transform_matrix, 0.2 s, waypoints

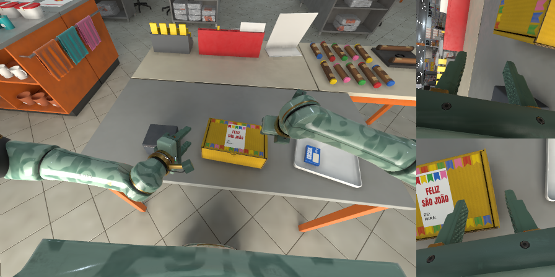R 479 -193 174, 50 -7 -86, -13 -99 0, 51. L 451 93 164, 88 -37 -30, -31 4 -95, 50. Base. Camera 126 4 605, 59 3 -81, 6 -100 0
right matrix: 0.855 -0.131 0.502 0.479 -0.112 -0.991 -0.068 -0.193 0.506 0.002 -0.862 0.174; gripper: 0.051
left matrix: -0.360 -0.311 0.879 0.451 -0.930 0.041 -0.366 0.093 0.078 -0.949 -0.304 0.164; gripper: 0.050
base: 0.000 0.000 0.000

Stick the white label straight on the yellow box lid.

right matrix: 0.859 -0.130 0.495 0.457 -0.108 -0.991 -0.073 -0.217 0.500 0.009 -0.866 0.180
left matrix: -0.355 -0.303 0.884 0.451 -0.932 0.044 -0.359 0.093 0.070 -0.952 -0.297 0.163; gripper: 0.051
